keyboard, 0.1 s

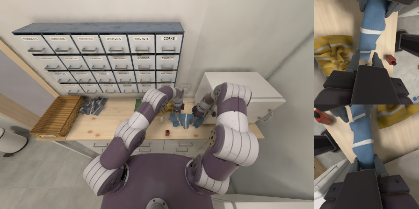R 277 699 424, -17 98 4, 30 1 95, 43. L 162 698 458, 14 99 -6, -29 -2 -96, 39. Base. Head 0 52. Camera 828, 0 78 62, 100 0 0

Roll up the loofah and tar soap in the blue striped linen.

R> f9 w2 x3 L> f9 w2 z7
